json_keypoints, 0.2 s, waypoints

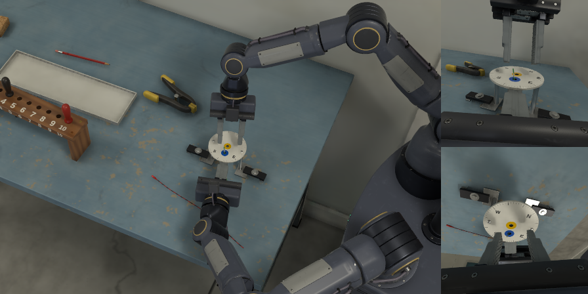R 532 67 118, -17 34 -93, -89 -46 0, 40. L 524 108 68, 38 -93 -5, -93 -38 0, 0. Camera 60 1019 1584, 27 -51 -82, -86 -51 4
{"right": {"points": [552.4, 26.9, 228.7, 558.9, 81.2, 117.7, 505.3, 53.6, 117.4]}, "left": {"points": [479.3, 218.7, 74.2, 515.1, 103.9, 68.3, 533.6, 111.4, 68.3]}}

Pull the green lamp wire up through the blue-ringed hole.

{"right": {"points": [554.7, 34.2, 226.2, 552.3, 83.9, 115.2, 516.5, 65.5, 115.0]}, "left": {"points": [479.3, 218.7, 74.2, 514.9, 103.8, 68.3, 533.8, 111.5, 68.3]}}
